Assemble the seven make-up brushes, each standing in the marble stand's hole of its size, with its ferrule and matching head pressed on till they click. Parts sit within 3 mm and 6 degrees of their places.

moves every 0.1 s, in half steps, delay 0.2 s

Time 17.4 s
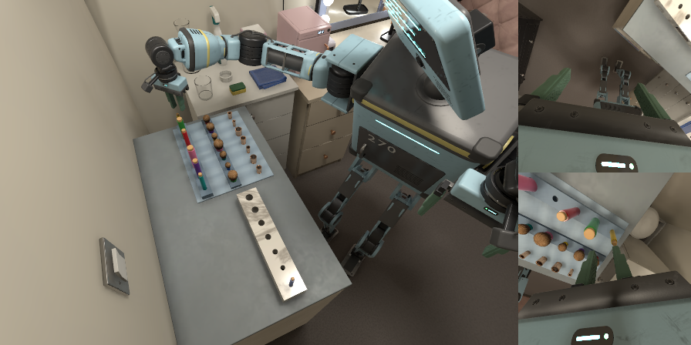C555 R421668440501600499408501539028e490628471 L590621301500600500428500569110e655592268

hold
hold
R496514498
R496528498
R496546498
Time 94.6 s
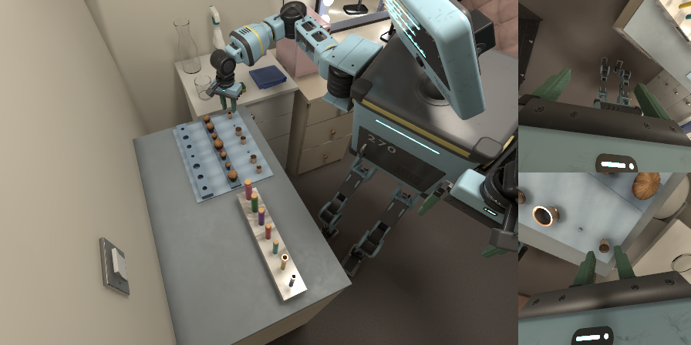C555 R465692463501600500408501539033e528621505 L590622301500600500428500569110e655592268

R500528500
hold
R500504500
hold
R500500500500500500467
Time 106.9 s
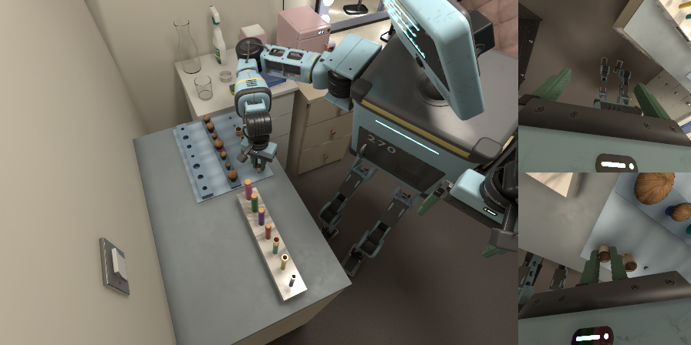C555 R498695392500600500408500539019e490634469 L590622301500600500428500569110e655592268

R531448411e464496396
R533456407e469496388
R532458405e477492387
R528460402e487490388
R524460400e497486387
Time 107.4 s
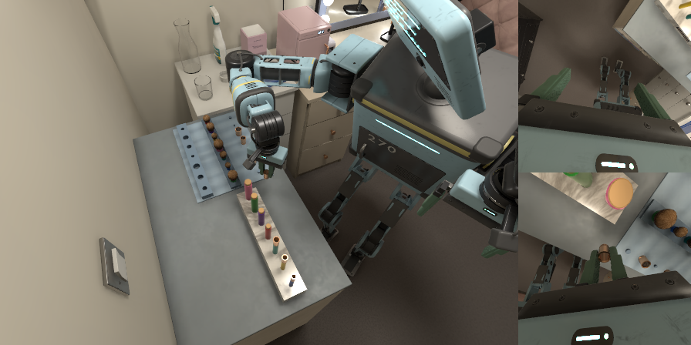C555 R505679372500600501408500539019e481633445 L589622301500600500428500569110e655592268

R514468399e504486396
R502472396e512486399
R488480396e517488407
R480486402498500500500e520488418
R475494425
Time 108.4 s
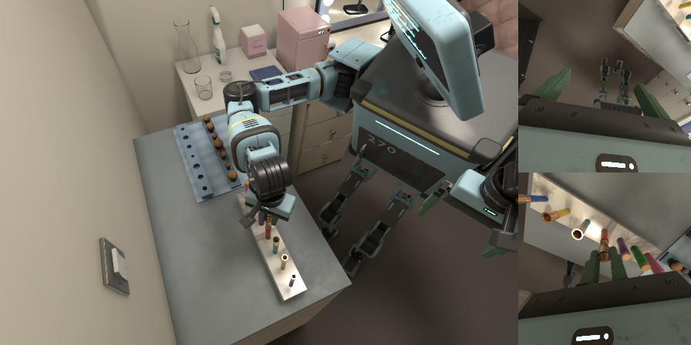C555 R506667327500600501408500539019e485627400 L590622301500600500428500569110e655592268

R500508500
R500516500
R498520500
R498520502
R500520502
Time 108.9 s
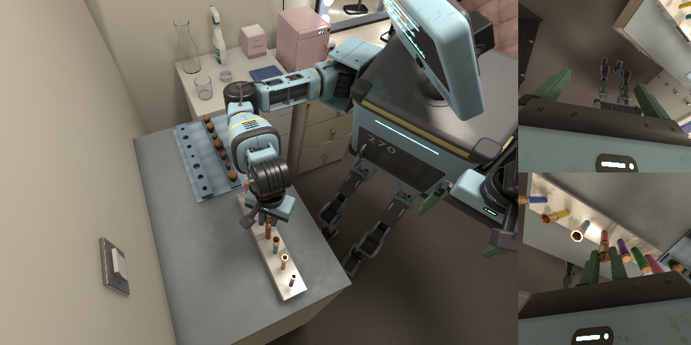C555 R506669327500600500408500539019e485628400 L590622301500600500428500569110e655592268

R500518500
hold
hold
hold
R500508500502500500511
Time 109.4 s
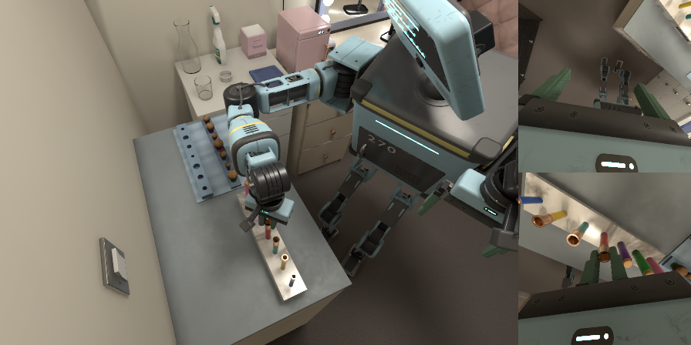C555 R505673327500600500408500539019e485630401 L590622301500600500428500569110e655592268

hold
hold
R500498500
R500494500
R500472500
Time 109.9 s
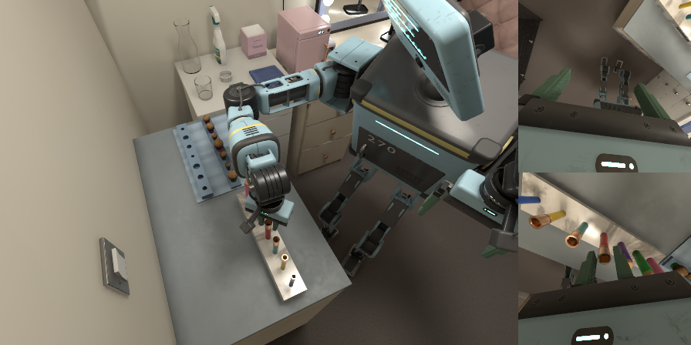C555 R505674327500600501408500539030e485631400 L590622301500600500428500569110e655592268

R500454498
R500464498
hold
hold
R500500500500500500479
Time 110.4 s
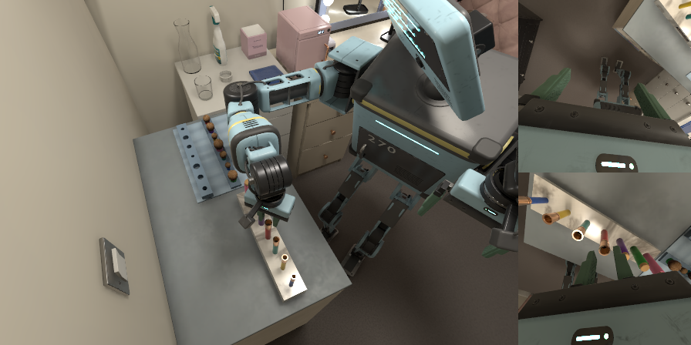C555 R505667326500600501408500539030e485627400 L590622301500600500428500569110e655592268

hold
hold
hold
R500502500
R500510500
R500520500
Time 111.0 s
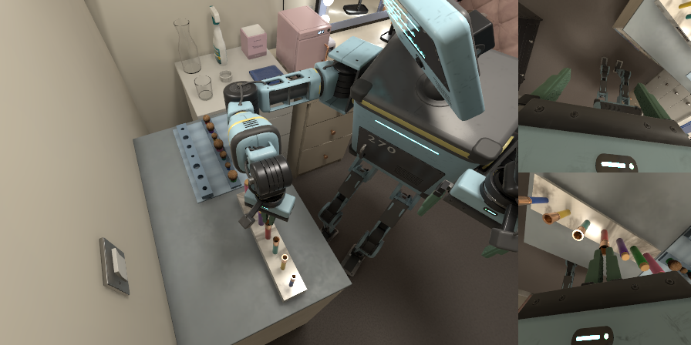C555 R505667326500600501408500539008e485627400 L590622301500600500428500569110e655592268

R498526500
R498530500
R500542502e497514508
R498548502
R498550504
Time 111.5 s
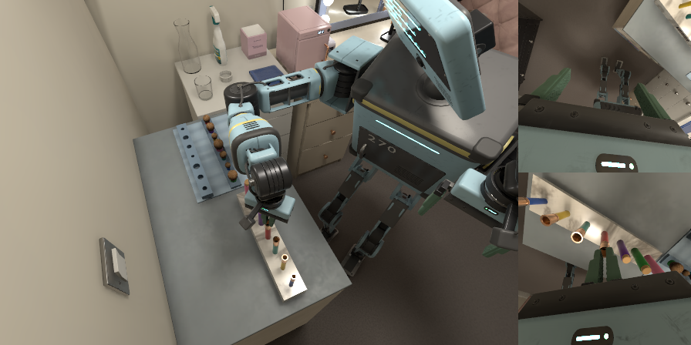C555 R505669326500600500408500539008e485629400 L590621301500600500428500569110e655592268

hold
hold
hold
R496530502
R496512504
R495490506
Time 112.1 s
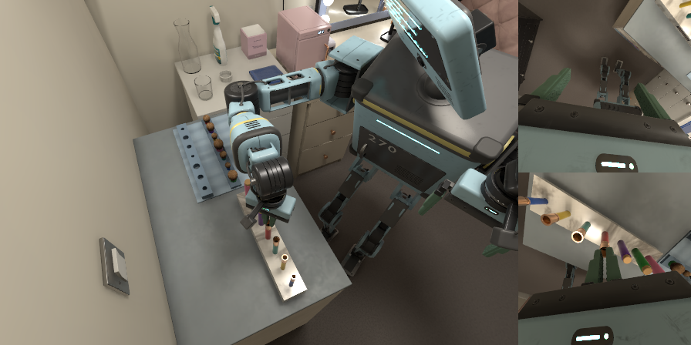C555 R506669326499600499408500539008e485628400 L590622301500600500428500569110e655592268

R496470518
R491462545
R484470577
R478486596
R476496602e482498605
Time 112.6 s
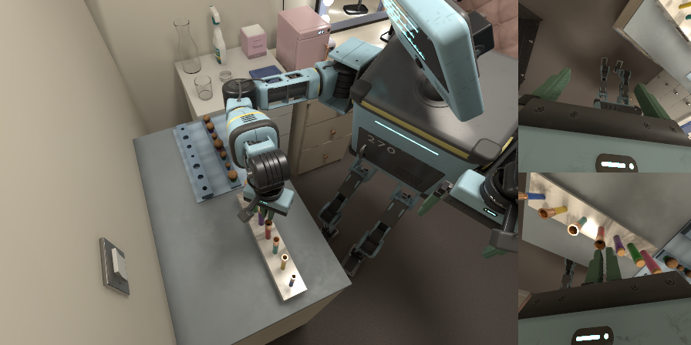C555 R504664331500600501408500539008e483626404 L590622301500600500428500569110e655592268

R476502604500500498500
R476502604
R477508606
R475514606
R476522604
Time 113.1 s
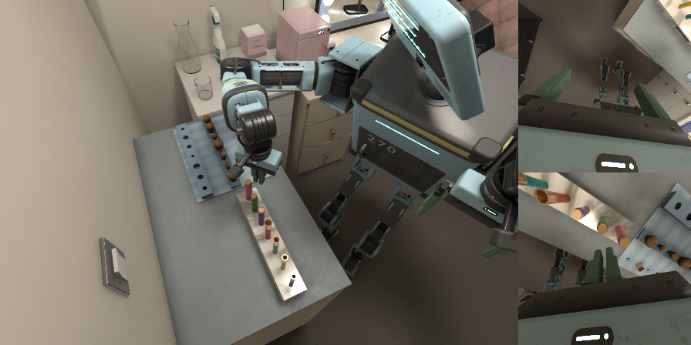C555 R497663361500600500408500539008e480627438 L590622301500600500428500569110e655592268

R478528600500500500529
R478536598
R478542596502500500500
R478550596
R479554592
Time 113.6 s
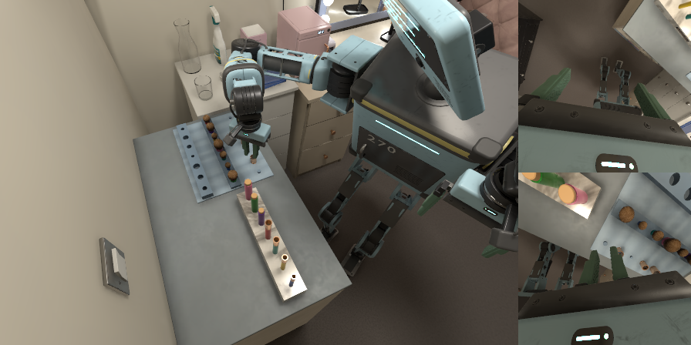C555 R491669387500600499408501539028e486629463 L590622301500600500428500569110e655592268

R477552590
R479552592
R479554592e566488569
R482550585
R486538565
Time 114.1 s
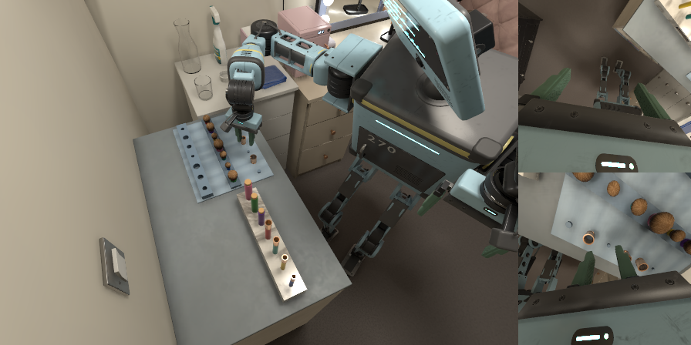C555 R485683412501600500408501539037e503626488 L590622301500600500428500569110e655592268

R489526545
R494512521
R497504508
hold
hold
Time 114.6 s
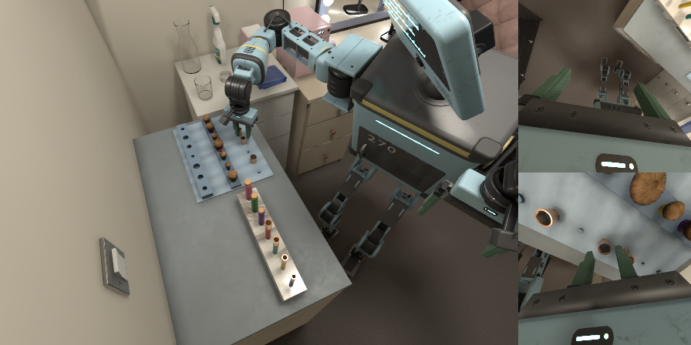C555 R481692428501600500408501539037e514624497 L590622301500600500428500569110e655592268

R500516498
R502532498
R502534498
R500526500
R500514500
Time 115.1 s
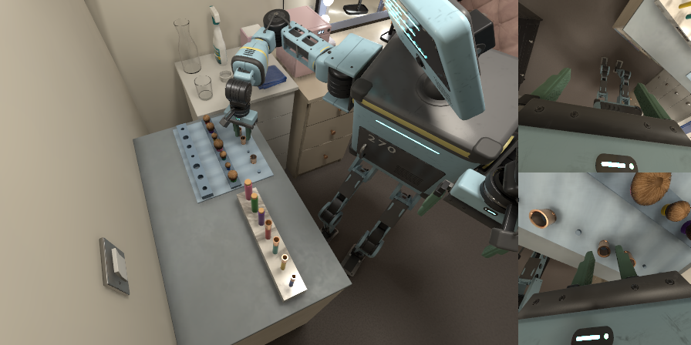C555 R482696427501600500408501539037e513624496 L590622301500600500428500569110e655592268

hold
hold
R500500500500500500464
hold
hold
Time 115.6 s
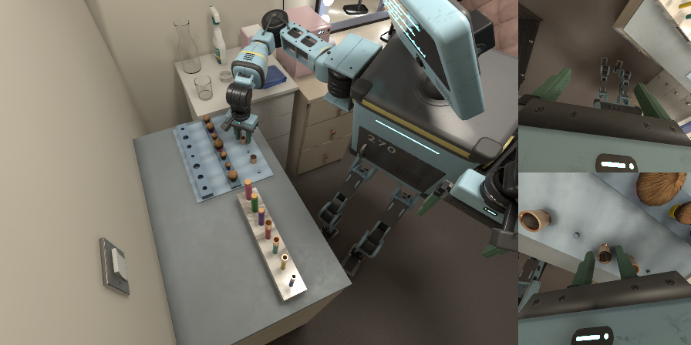C555 R482699427501600500408501539037e512624496 L590622301500600500428500569110e655592268

hold
hold
hold
R500482498
R501462492
R507444471
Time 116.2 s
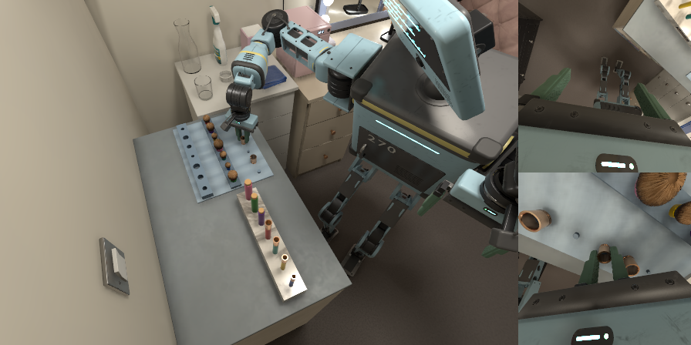C555 R482699427501600500408501539021e512624496 L590622301500600500428500569110e655592268

R512434445
R513432425
R517434413
R519436409
R519438409
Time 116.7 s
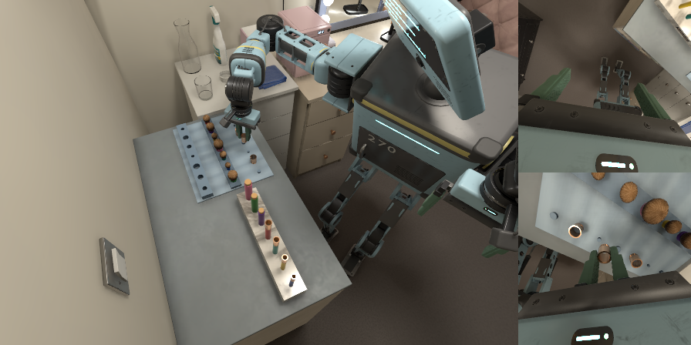C555 R484682414500600500408500539021e506626491 L590622301500600500428500569110e655592268

R519442405
R520448403e440500400
R520456399e448492396
R520466396
R521480392
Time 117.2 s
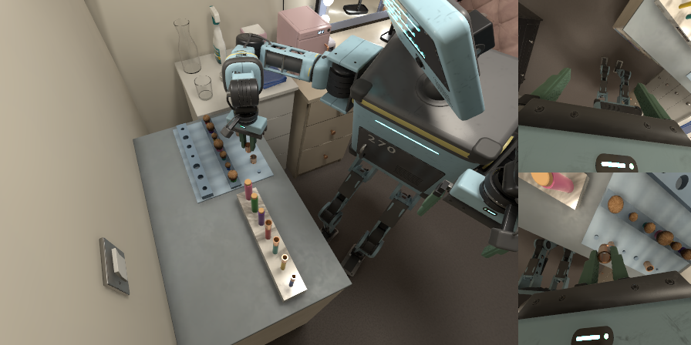C555 R490666389500600501408500539021e488628467 L590622301500600500428500569110e655592268

R521494392
R521502392
R523510392e493496391
R523514394
R520514399
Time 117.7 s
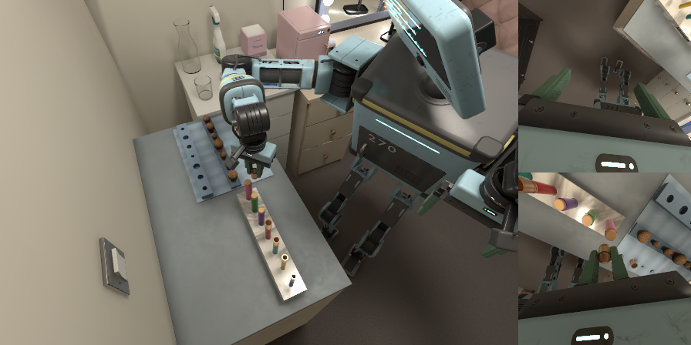C555 R496663359500600501408500539021e480628436 L590622301500600500428500569110e655592268

R514512419
R509510447
R505504474
hold
R500500500
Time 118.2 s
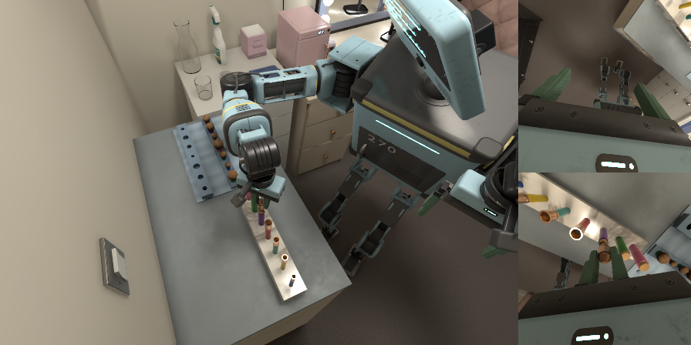C555 R500666338500600501408500539021e481628412 L590622301500600500428500569110e655592268

hold
hold
R500506500
R500514502
R498520502
R498520500
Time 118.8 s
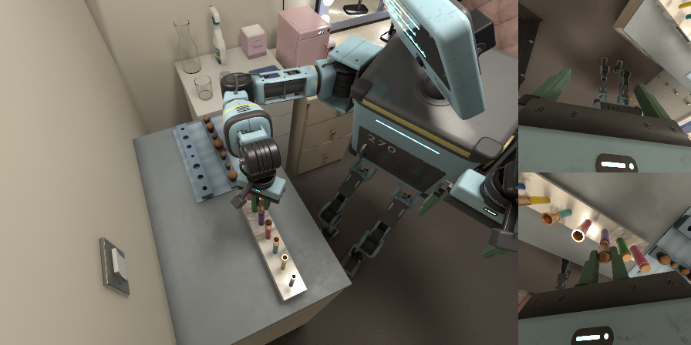C555 R500667338500600500408500539021e482628411 L590622301500600500428500569110e655592268

R500520500
R500516500
R500510500
hold
hold
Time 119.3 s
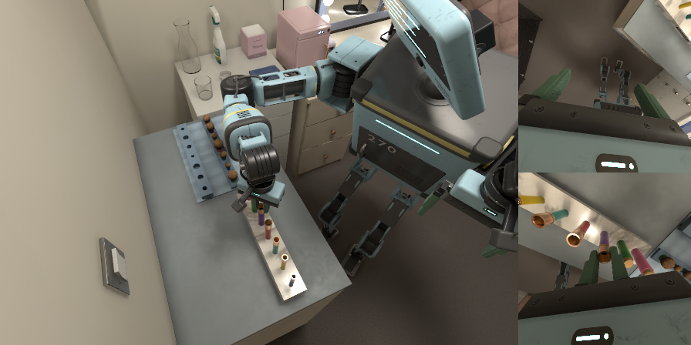C555 R500671338500600500408500539021e481631412 L590622301500600500428500569110e655592268

R500506500500500500511
hold
hold
hold
R500496500
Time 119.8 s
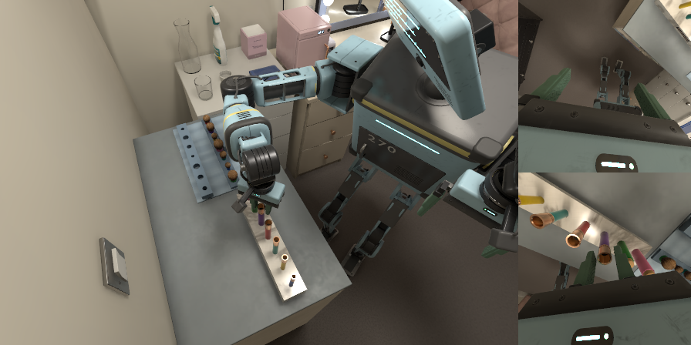C555 R500672338500600500408500539032e481631412 L589622301500600500428500569110e655592268

R500474500
R500454500
R500464500
R500488500
hold
R500500500500500500478
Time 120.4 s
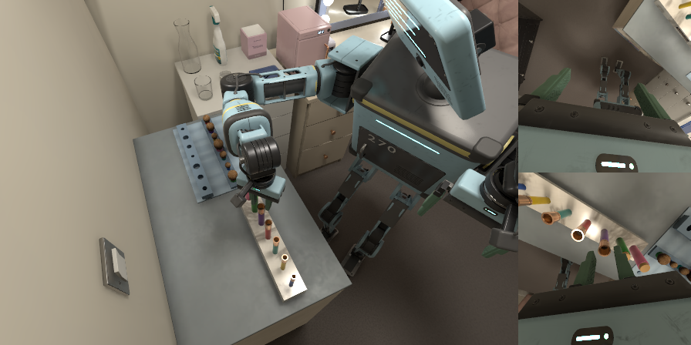C555 R500666338500600500408500539032e482628412 L590622301500600500428500569110e655592268

hold
hold
hold
hold
R500510500
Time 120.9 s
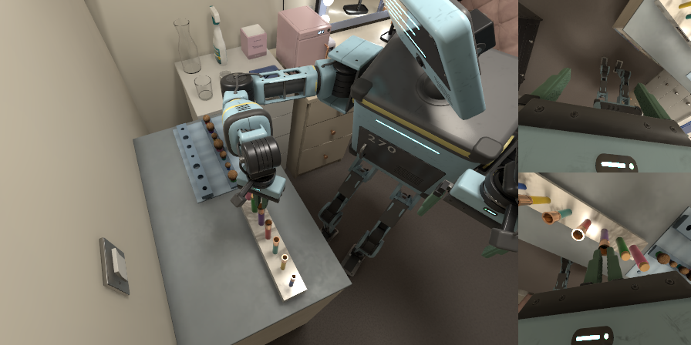C555 R500665338500600500408500539010e482628411 L590622301500600500428500569110e655592268

R500520500
R500528500
R498530500e500506502
R498540502
R498550502
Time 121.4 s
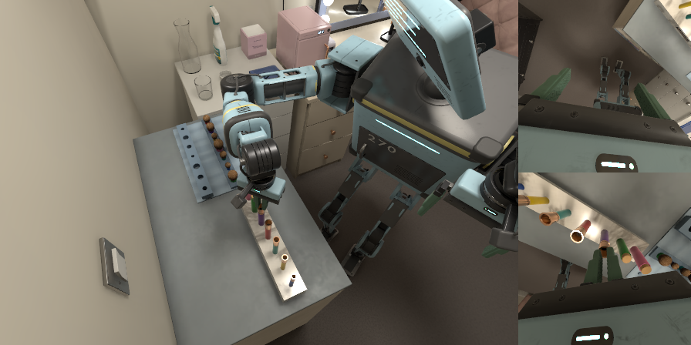C555 R500667338500600499408500539010e482629412 L590621301500600500428500569110e655592268

R498552500
hold
hold
hold
R498532502
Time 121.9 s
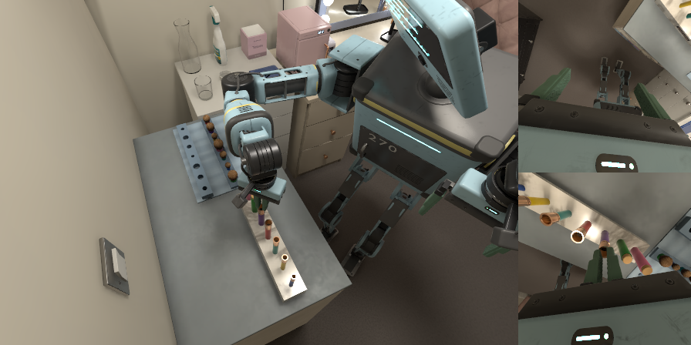C555 R500668338499600498408500539010e481629412 L590622301500600500428500569110e655592268

R498512504
R497480506
R497450514e499462510
R497440528e498446524
R498458544
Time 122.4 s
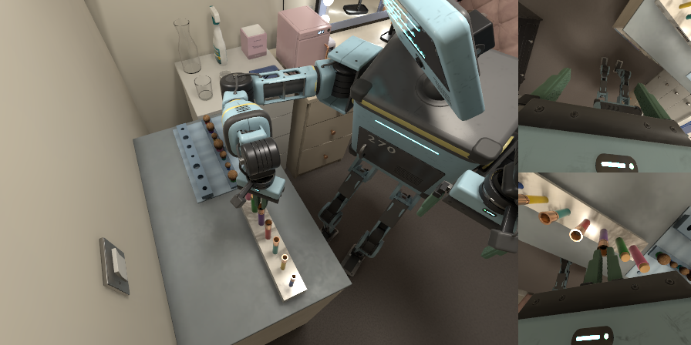C555 R500665339500600500408500539010e481629412 L589622300500600500428500569110e655592268

R494490564
R490516579
R489538587
R489546587
R489552587
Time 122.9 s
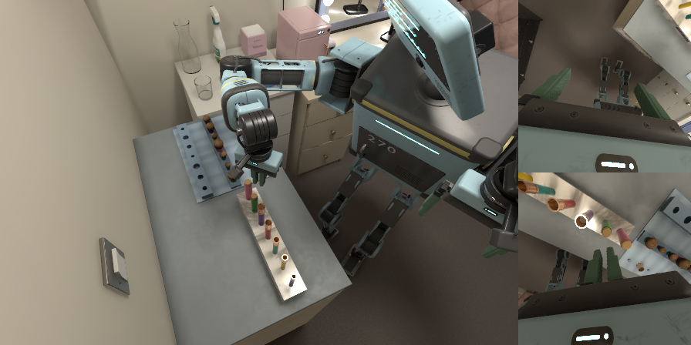C555 R498660355500600500408500539010e480623426 L589622301500600500428500569110e655592268

R489552587
R489554587
R491554586502500498529
R491554586
R490556585500500500500
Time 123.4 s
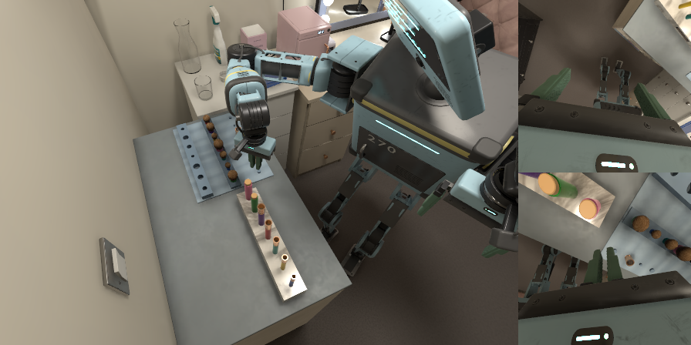C555 R495675379500600500408500539010e483629452 L590622301500600500428500569110e655592268

R490556583
R490554577
R492544560
R496530536
R498516518
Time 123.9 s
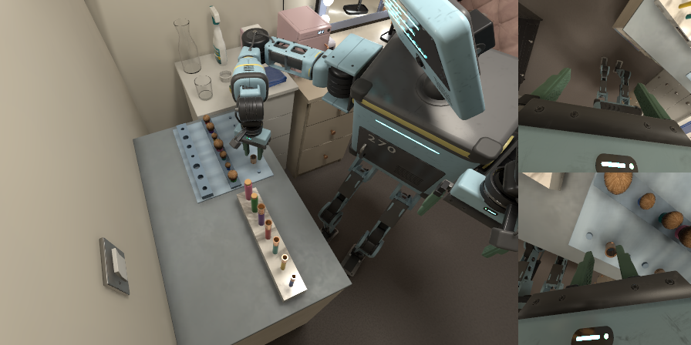C555 R492689401501600500408501539039e494630477 L590622301500600500428500569110e655592268

hold
hold
hold
R502516498
R502532500
R502534500
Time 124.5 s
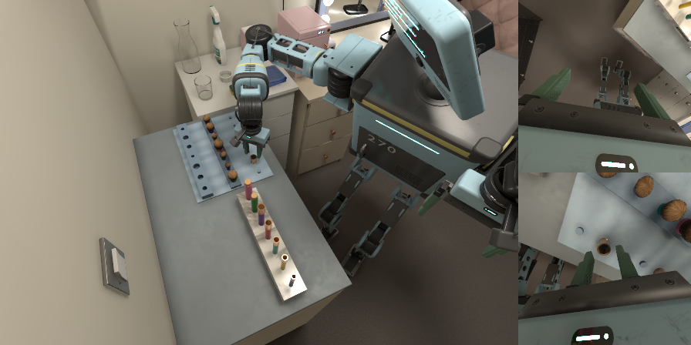C555 R492692404501600500408501539039e497629481 L590622301500600500428500569110e655592268

R500526500
R500514500
hold
hold
R500500500502500500461
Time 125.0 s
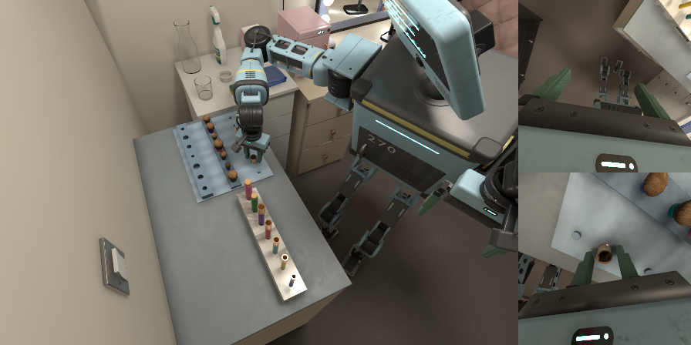C555 R492699404501600500408501539039e497631480 L590622301500600500428500569110e655592268

hold
R500500500
hold
hold
hold
R500484500
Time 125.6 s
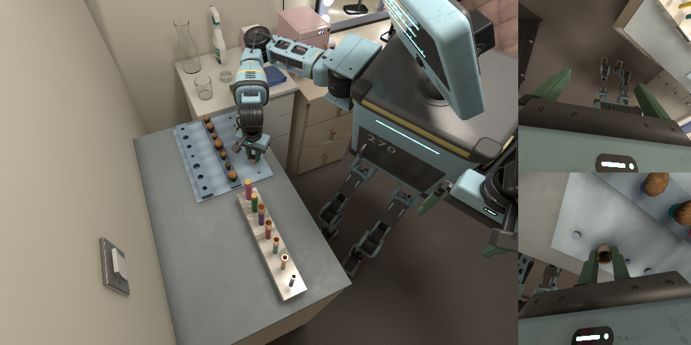C555 R492699404501600501408500539023e496631480 L590622301500600500428500569110e655592268

R501466494
R500448476
R503434454498500500500
R505430434
R504432424e455494425
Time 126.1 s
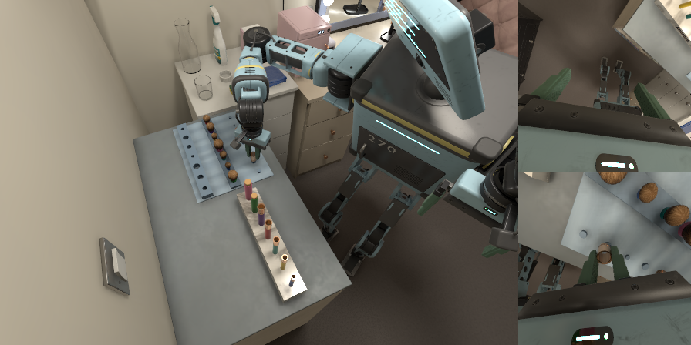C555 R493691401501600500408500539023e496630479 L590622301500600500428500569110e655592268

R504434418
R504434418
R504438418
R502440416
R505448414
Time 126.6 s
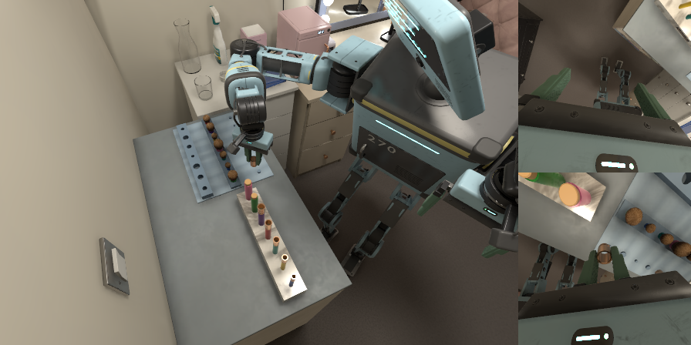C555 R494672380500600500408500539023e485629458 L590622301500600500428500569110e655592268

R504460416
R504484418e492488417
R504506424e497492427
R502518440
R500516456
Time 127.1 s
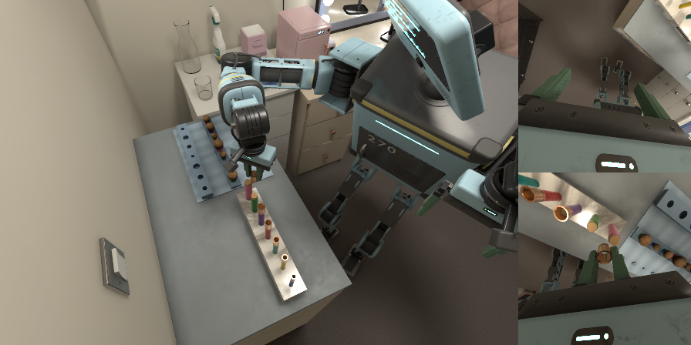C555 R495662357500600501408500540023e480625433 L590622301500600500428500569110e655592268

R500512478
hold
hold
hold
R498508502
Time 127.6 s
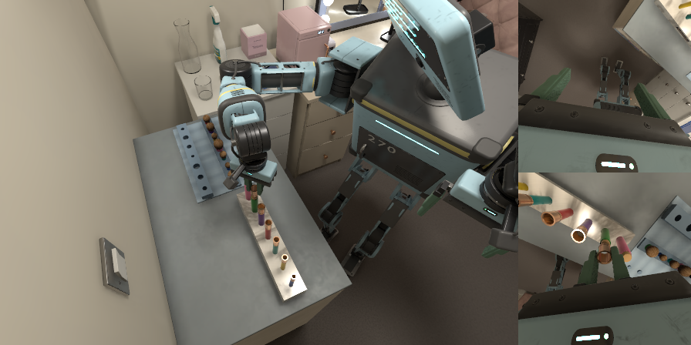C555 R495665349500600500408500539023e480625424 L590622301500600500428500569110e655592268

R496514502
R498520502
R500520502
R500520500
R500516500
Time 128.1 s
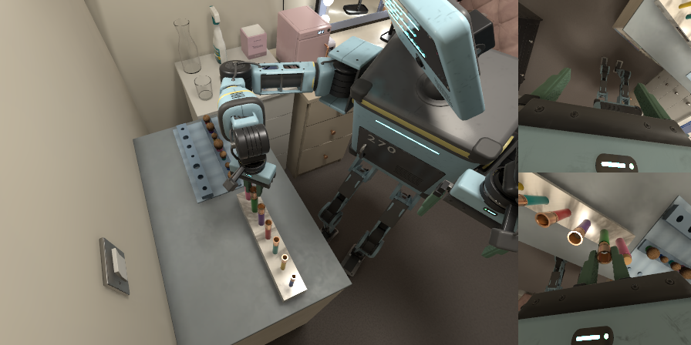C555 R495668349500600500408500539023e480627424 L590622301500600500428500569110e655592268

R500510500
hold
hold
R500506500500500500511
hold
hold
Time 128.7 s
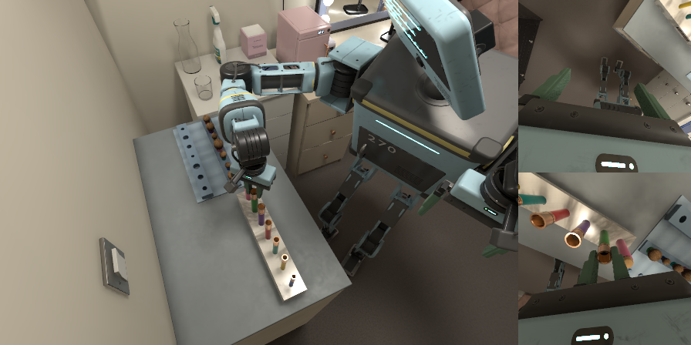C555 R495670350500600500408500539023e480628425 L590622301500600500428500569110e655592268

hold
R500494500
R500472500
R500454498
R500466498
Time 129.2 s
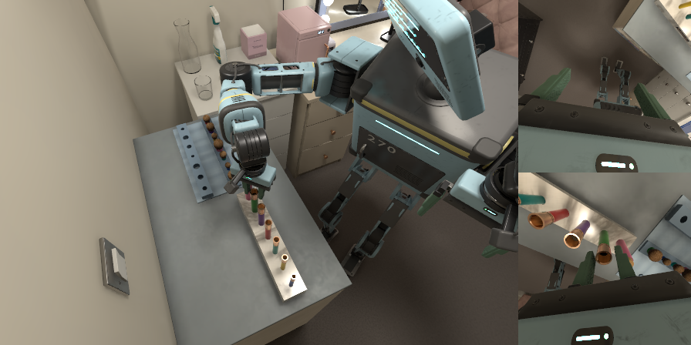C555 R495671350500600500408500539034e480628425 L590622301500600500428500569110e655592268

R500488500
hold
R500500500500500500477
R500500500
hold
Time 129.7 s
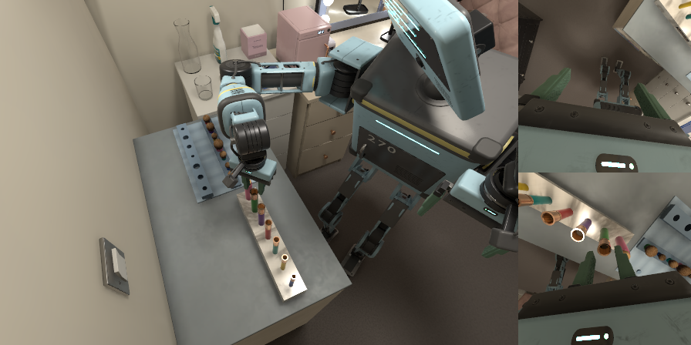C555 R495664349500600500408500539034e480626424 L590622301500600500428500569110e655592268

hold
R500502500
R500510500
R500520500
R498526500
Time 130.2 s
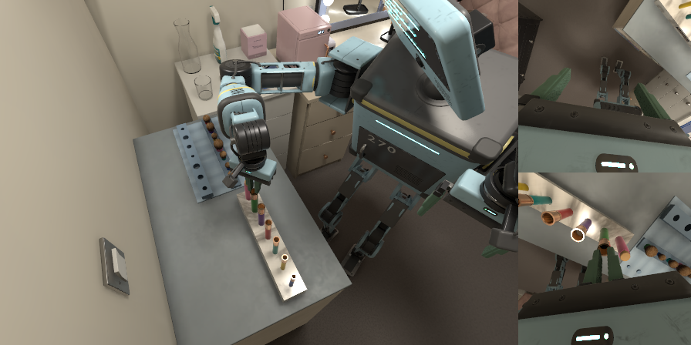C555 R495664349500600500408500539011e480626424 L590622301500600500428500569110e655592268

R500530500
R500540502
R498548502504500498500
R498550502
hold
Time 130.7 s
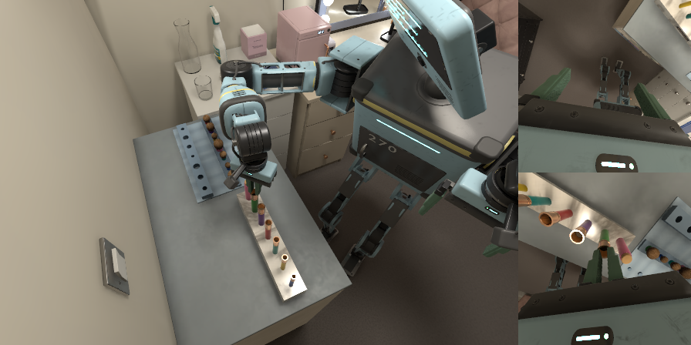C555 R495667349499600498408500540011e480627425 L590622301500600500428500569110e655592268

hold
hold
R498530502e500504502
R498510502
R495482508
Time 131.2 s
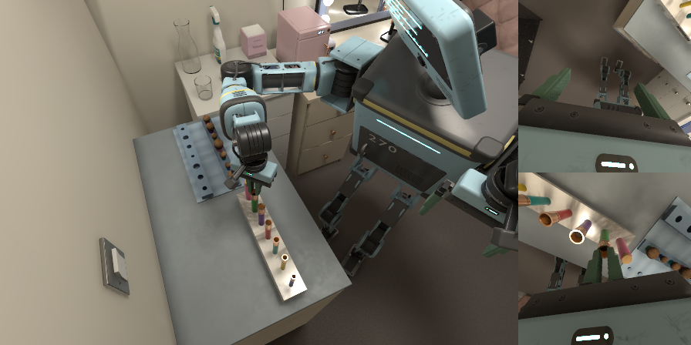C555 R495667349499600499408500540011e480627424 L590622301500600500428500569110e655592268

R496460518
R494462540
R490488563
R482516585
R478532596
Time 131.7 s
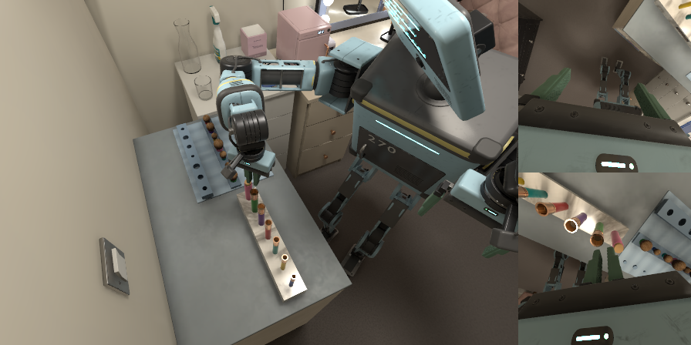C555 R494661356500600500408500539011e480624428 L590621301500600500428500569110e655592268

R480536599
R480538601
R480540599
R480540601
R480540599
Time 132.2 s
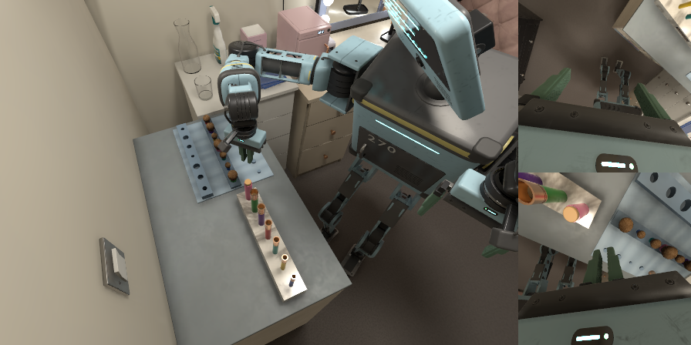C555 R488669382500600500408500539011e483628455 L590622301500600500428500569110e655592268

R480540599
R480538599
R480538601
R480540601e569490575
R480540601500500500530e570494565
